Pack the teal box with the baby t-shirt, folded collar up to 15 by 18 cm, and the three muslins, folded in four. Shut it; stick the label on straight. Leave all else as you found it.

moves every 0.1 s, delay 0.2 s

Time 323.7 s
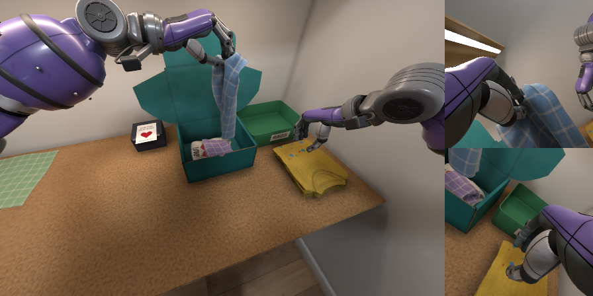C546 R560576330500600501465499594032t515523624i521571625m504570625r487571622e621537253 L502527347565570530430570486000t516458623i521444625m504443625r488449622e403536285 E500546

hold
hold
hold
hold
hold
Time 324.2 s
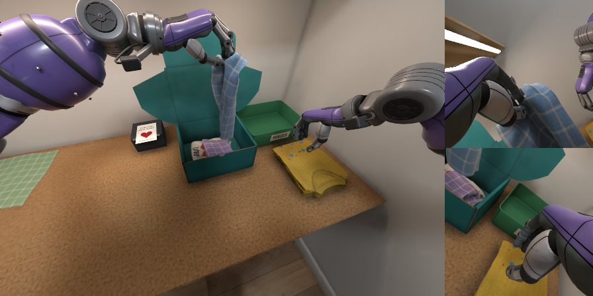C546 R560576330500600501465499594032t515523624i521571625m504570625r487571622e621537253 L502527347565570530430570486000t516458623i521444625m504443625r488449622e403536285 E500546

L500501501
L501505505499500502500
L502509509499500503500
L503514512499500505500
L502519513498499506500
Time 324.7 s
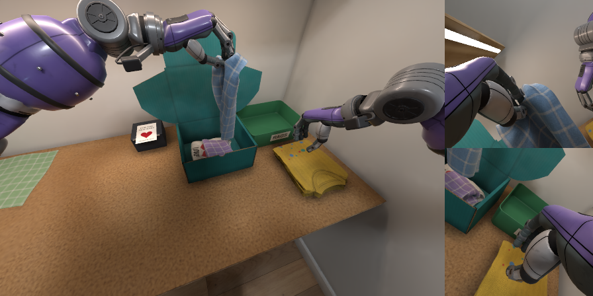C546 R560576330500600501465499594032t515523624i521571625m504570625r487571622e621537253 L502528348564571530430570486000t516458623i521444625m504443625r488449622e404536285 E500546

L501521511498499507500
L500521509498499507500
L499522506498499507500
L498524503498499506500
